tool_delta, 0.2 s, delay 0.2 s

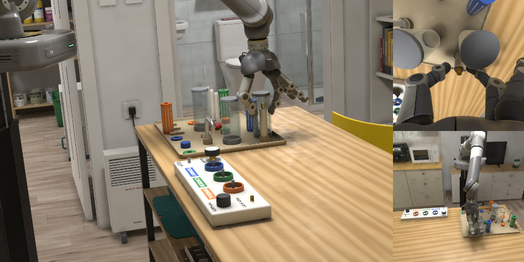R 164 430 1881, 2 100 1, 91 -3 42, 35, tips 0 -30 176, 30 125 157, 0 28 178, -30 125 157. Base. Camera 534, -2 25 97, 100 7 0

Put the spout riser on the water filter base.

R500500504500500500494t500504500i500500500m500495500r500500500 B500500500
